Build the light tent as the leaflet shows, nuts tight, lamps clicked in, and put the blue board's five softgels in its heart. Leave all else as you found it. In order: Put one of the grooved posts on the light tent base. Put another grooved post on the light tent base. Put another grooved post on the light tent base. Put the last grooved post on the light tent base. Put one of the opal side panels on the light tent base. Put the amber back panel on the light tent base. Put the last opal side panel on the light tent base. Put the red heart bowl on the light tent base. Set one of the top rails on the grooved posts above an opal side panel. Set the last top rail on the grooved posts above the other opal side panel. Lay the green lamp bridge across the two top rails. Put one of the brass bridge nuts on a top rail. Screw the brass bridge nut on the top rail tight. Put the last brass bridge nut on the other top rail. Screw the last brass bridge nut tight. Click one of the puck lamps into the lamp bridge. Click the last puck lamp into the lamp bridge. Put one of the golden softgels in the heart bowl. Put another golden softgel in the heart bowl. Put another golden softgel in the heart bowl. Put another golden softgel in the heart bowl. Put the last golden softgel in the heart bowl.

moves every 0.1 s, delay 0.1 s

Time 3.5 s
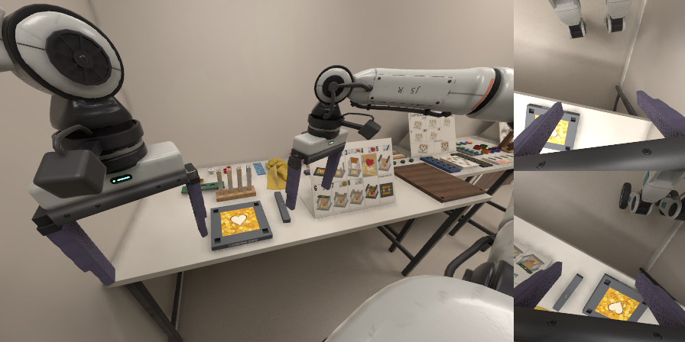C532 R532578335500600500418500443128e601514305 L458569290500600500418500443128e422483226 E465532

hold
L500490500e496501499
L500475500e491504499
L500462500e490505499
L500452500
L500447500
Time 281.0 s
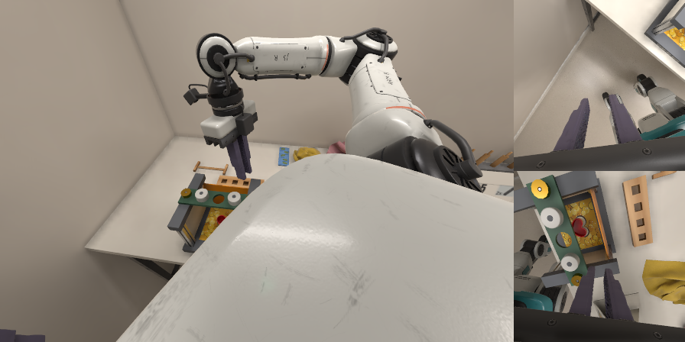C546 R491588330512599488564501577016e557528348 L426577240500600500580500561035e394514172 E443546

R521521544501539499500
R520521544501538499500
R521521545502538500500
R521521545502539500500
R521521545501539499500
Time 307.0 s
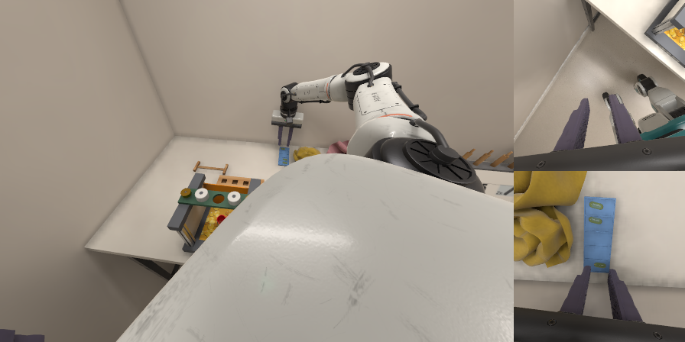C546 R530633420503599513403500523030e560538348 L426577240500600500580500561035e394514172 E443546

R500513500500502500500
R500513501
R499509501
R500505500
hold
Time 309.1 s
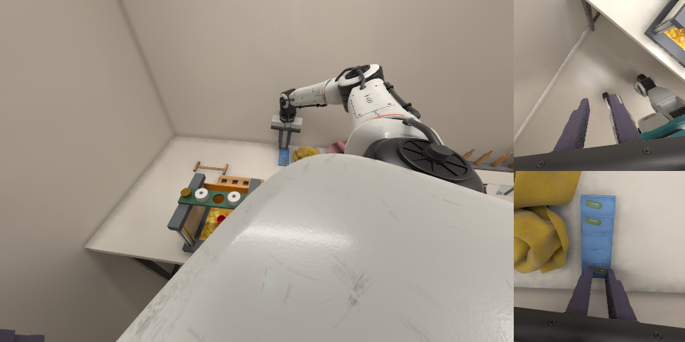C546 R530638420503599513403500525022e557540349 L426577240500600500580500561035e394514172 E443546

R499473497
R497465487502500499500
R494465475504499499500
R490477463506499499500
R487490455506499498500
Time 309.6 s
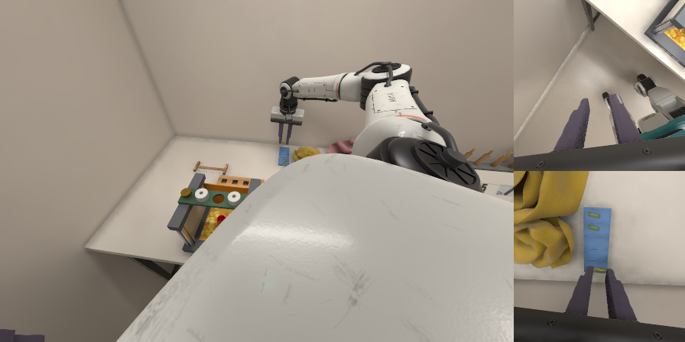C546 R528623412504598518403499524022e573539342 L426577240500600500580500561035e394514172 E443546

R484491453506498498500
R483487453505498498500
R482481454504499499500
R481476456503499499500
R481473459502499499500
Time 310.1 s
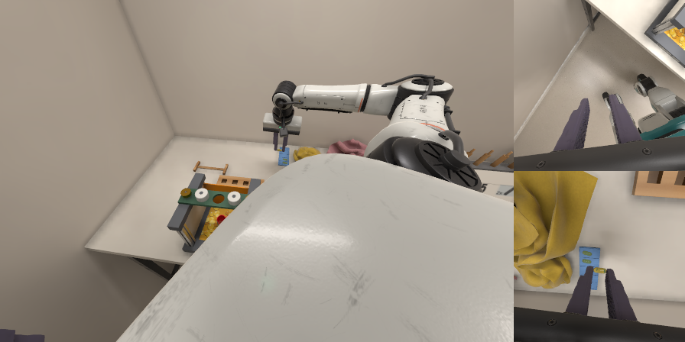C546 R519614387506595530402499521022e583542335 L426577240500600500580500561035e394514173 E443546

R481472460501500499500
R480470461501500499500
R480468462501499499500
R480467462
R480467463500499499500
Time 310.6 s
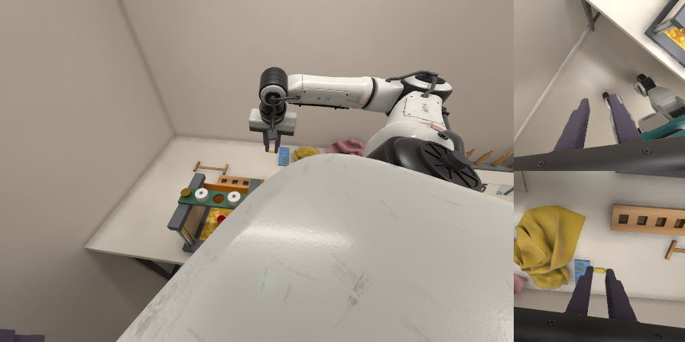C546 R508597366507594534402500520022e578539339 L426577240500600500580500561035e394514173 E443546

R480467463501499499500
R480468462501500499500
R479471460501500499500e463476517
R478474458501499499500e458470515
R477478457502499499500e450467512
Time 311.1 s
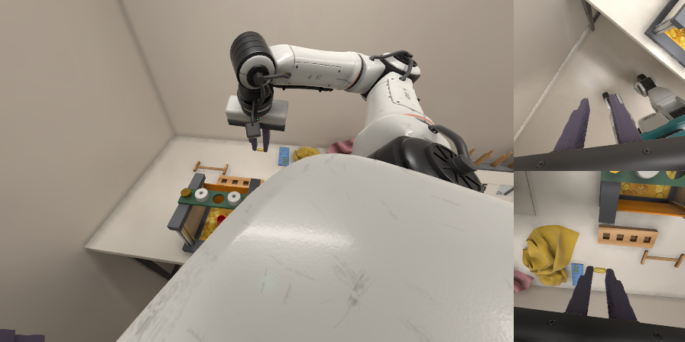C546 R497580345507592538402499519022e559528348 L426577240500600500580500561035e394514172 E443546

R476483455502499499500e444462506
R475491453502499499500e442454498
R476499452503499499500e440447487
R477509454503499498500e436453479
R479519456503499498500e432469476
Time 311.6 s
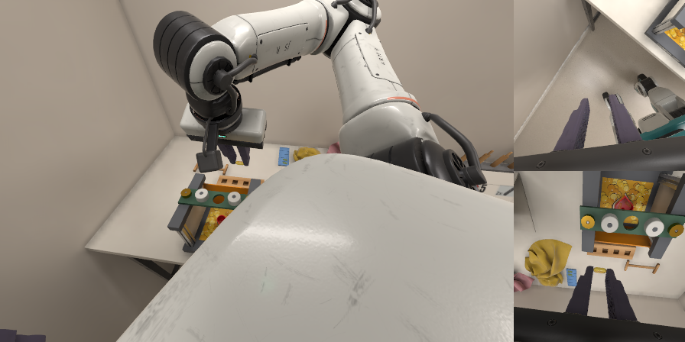C546 R484574321507589545401499517022e526504344 L426577240500600500580500561035e394514173 E443546

R480528459503499499500e429486475
R482534462503499499500e430498473
R483537464503499499500
R483539465503499499500
R484539467503498500500
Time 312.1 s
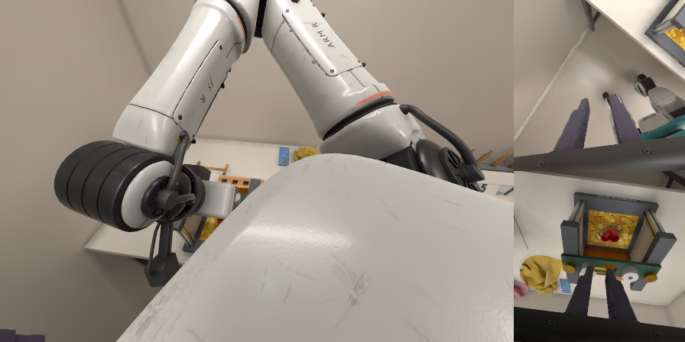C546 R474590300508585553401500516022e488503327 L426577240500600500580500561035e394514173 E443546

R486539472503498500500
R490536486
R495531502501499500500
R500527518
R504525528e511516523
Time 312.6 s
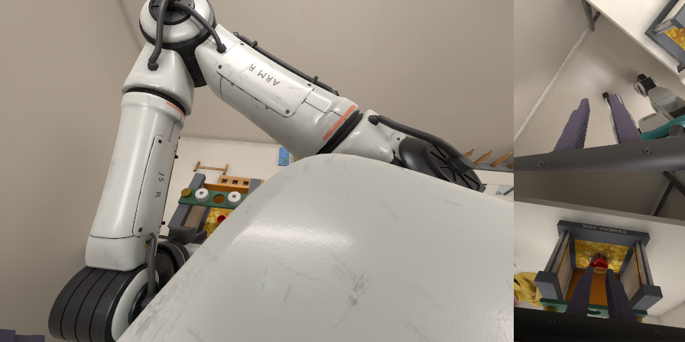C546 R468610293508581557401500514022e474515318 L426577240500600500580500561035e394514172 E443546

R505525534
R505524534
R504521529
R503517523
R502513516
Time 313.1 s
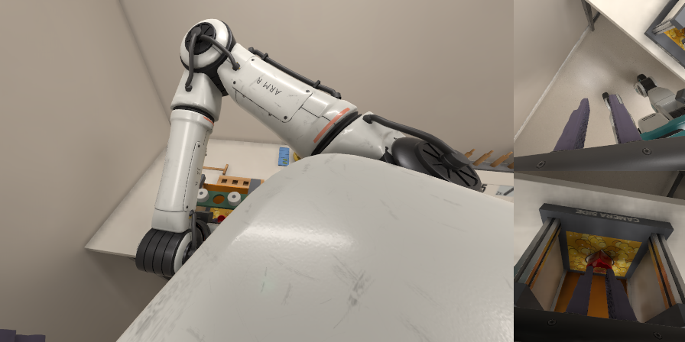C546 R471623310508582557401500513022e482522330 L426577240500600500580500561035e394514172 E443546

R502511511e507510509
R501506506e506508508
hold
hold
hold
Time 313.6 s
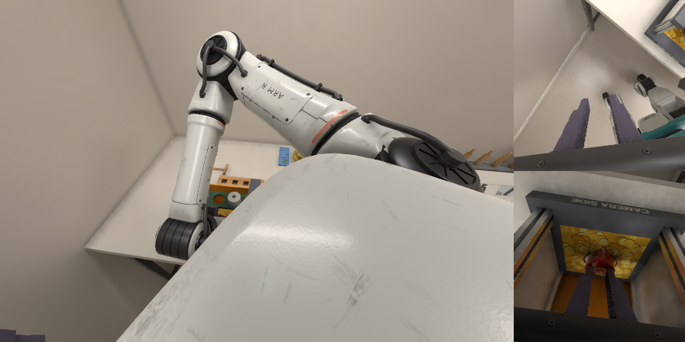C546 R471626315507582557401500513022e484525333 L426577240500600500580500561035e394514172 E443546

hold
R500500500500500500508
hold
hold
hold
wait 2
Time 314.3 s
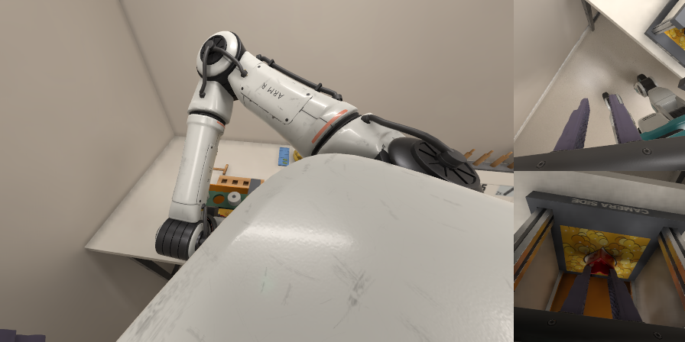C546 R471626314507582557401500513030e484525333 L426577240500600500580500561035e394514172 E443546

hold
R499493492
R498485483
R497479474
R495475467
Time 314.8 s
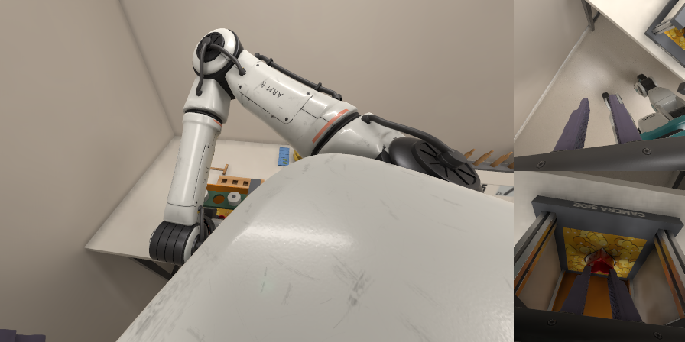C546 R471622309507582557401500513030e481522329 L426577240500600500580500561035e394514172 E443546

R494473462
R496471464
R502465483498501500500
R509459505496502500500
R514459522495502500500
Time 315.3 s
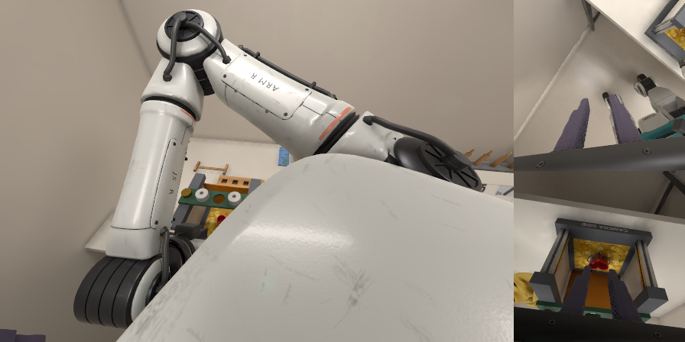C546 R470604295507583555401500514030e481513325 L426577241500600500580500561035e395514173 E443546

R515461531495502500500
R516462535495502501500
R516463536495502501500e570489529
R516465537496502500500e570494523
R515467539495502500500e570495513
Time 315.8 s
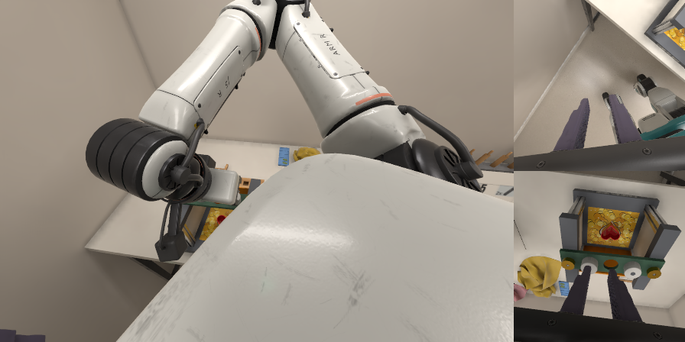C546 R478583312507589546401499517030e517505343 L426577240500600500580500561035e394514172 E443546

R513471541494503501500e567505510
R511475544493503501500e559518509
R508486548492503501500e548526507
R505498550491504502500e538528504
R506512549492504502500
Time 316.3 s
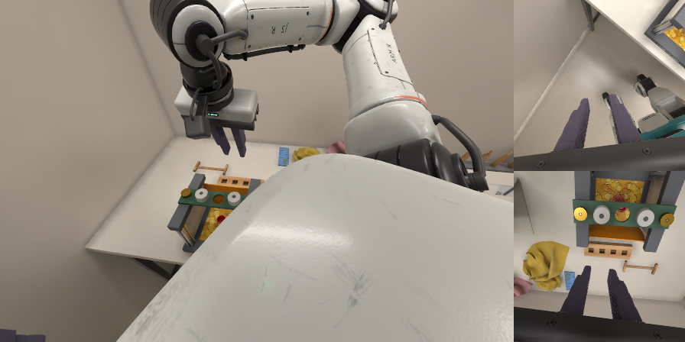C546 R484571336507595531402500522030e549515347 L426577240500600500580500561035e394515172 E443546

R509522546493503501500
R515528543495502501500
R521531541497502501500
R526532538498502501500
R528532536498501500500
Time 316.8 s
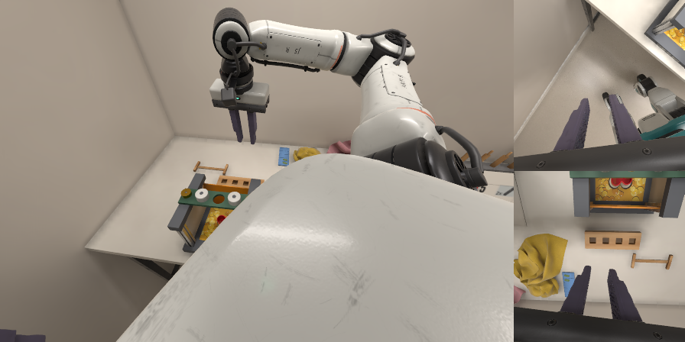C546 R492583359505598518404500527030e564531346 L426577240500600500580500561035e394514172 E443546

R529532535499501500500
R531531534499501500500
R532531533
R532532532500500500500
R532532531500501500500
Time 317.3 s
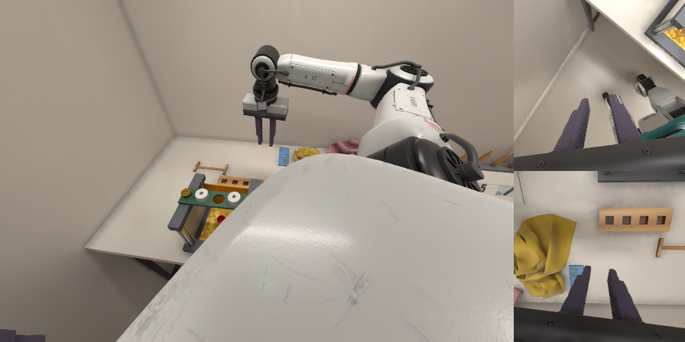C546 R508601378505599515404500528030e576540340 L426577240500600500580500561035e394514172 E443546

R533531531500501500500
R532532530e509510492
R530533529500500500500
R524534525500500501500
R519535519
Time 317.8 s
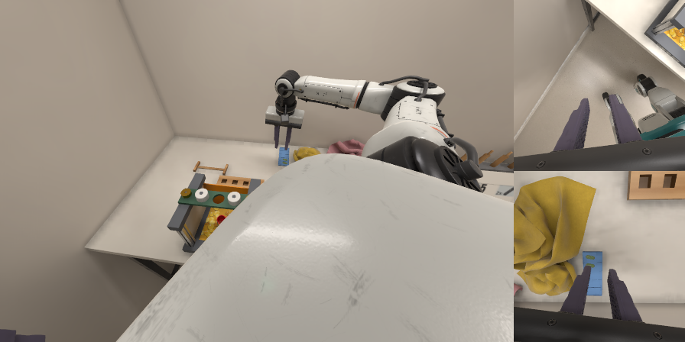C546 R526619395504599513404500529030e580543337 L426577240500600500580500561035e394514172 E443546

R512533512
R507529506e493492507
R503517502e495493505
R500505501500500500500e498498502
R499500500
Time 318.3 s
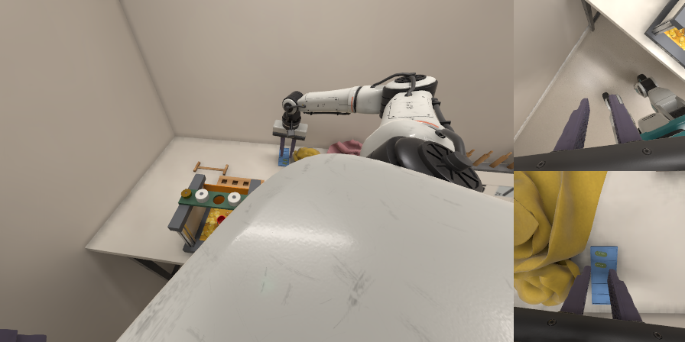C546 R531633399504599513404500529030e577541339 L426577240500600500580500561035e394515172 E443546

hold
hold
hold
R500502499496501501500
R499504497492502502500
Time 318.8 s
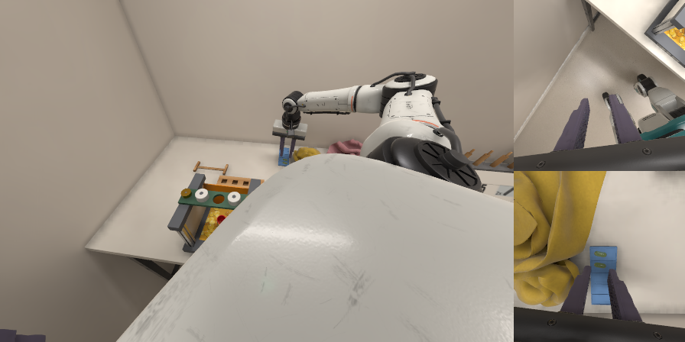C546 R531633399503599511404500529030e576541340 L426577241500600500580500561035e394514173 E443546

R499507497491502503500
R499510497492501503500
R499511499
R500510500
R500505500
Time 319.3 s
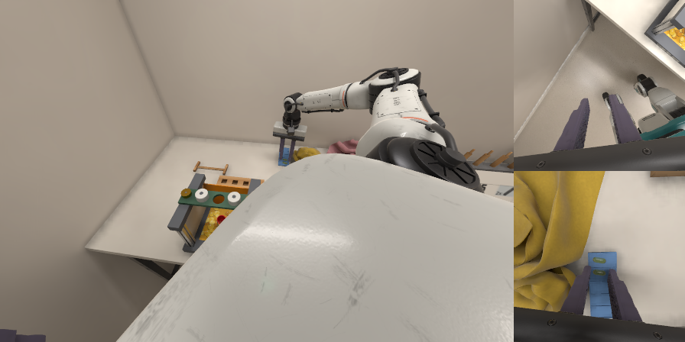C546 R530638398500600500405500531030e571540343 L426577240500600500580500561035e394514172 E443546

hold
hold
R500500500500500500497
hold
hold
R500500500500500500497
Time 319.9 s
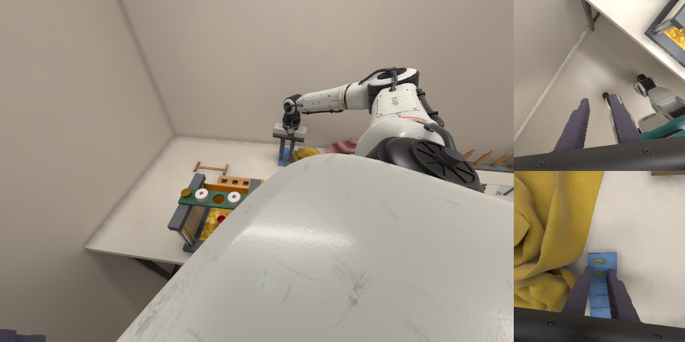C546 R530639398500600500405500531027e571540343 L426577240500600500580500561035e394514172 E443546

hold
R500500500500500500497
hold
R500500500500500500497
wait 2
R500488500
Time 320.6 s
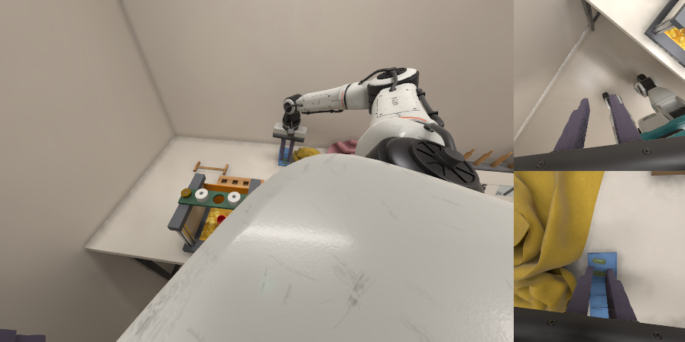C546 R530639398500600500405500531022e571540343 L426577240500600500580500561035e394514172 E443546

R500473500
R500460500
R500453499
R500450499
R499449498
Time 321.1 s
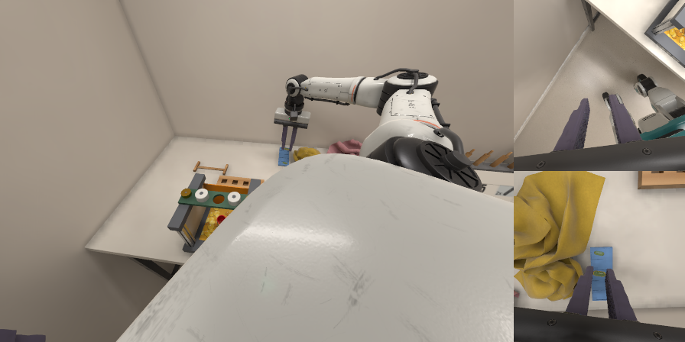C546 R530617398499600501405499531022e577540339 L426577240500600500580500561035e394514172 E443546

R495450492
R491455483500500499500
R484471470
R478488460501500499500
R476501455
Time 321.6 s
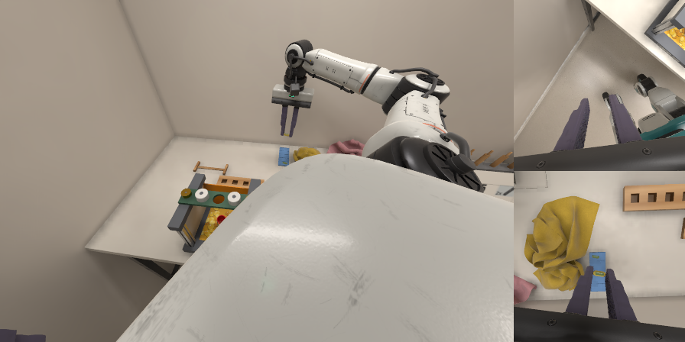C546 R523598386500600502405500531022e581541337 L426577240500600500580500561035e394514173 E443546

R475507454501499499500
R473508455
R472506455501499500500
R471500455502499500500
R470494457503498499500
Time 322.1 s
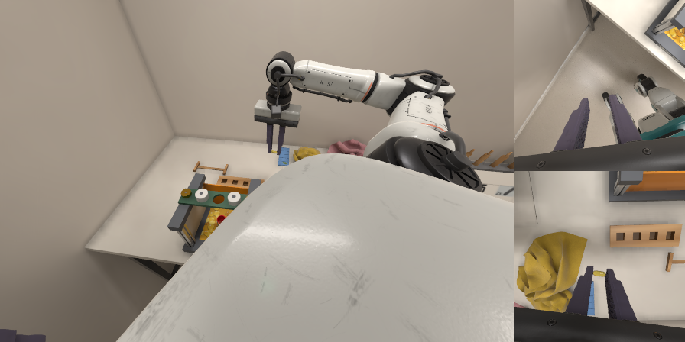C546 R509600361502600507404500529022e580540337 L426577240500600500580500561035e394514172 E443546

R469489460504498498500
R468484463505498498500
R468479466506497499500
R468474469507497499500e457478518
R469472471507497498500e450470515
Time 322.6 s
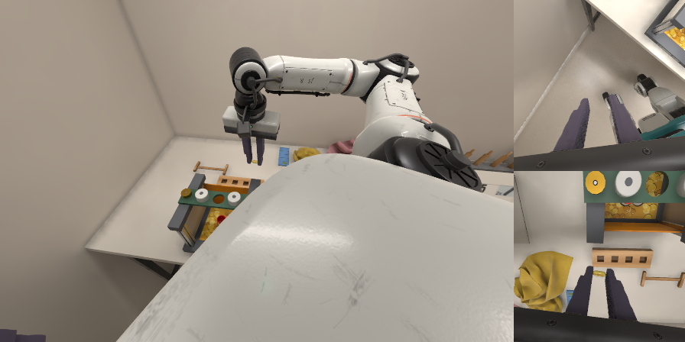C546 R492590341505598519403500525022e561532347 L426577240500600500580500561035e394514172 E443546

R469471472508497498500e445469511
R469475469508497498500e439470505
R470481465508497498500e438465498
R472492462509497498500e436461489
R476504459510496498500e434460479
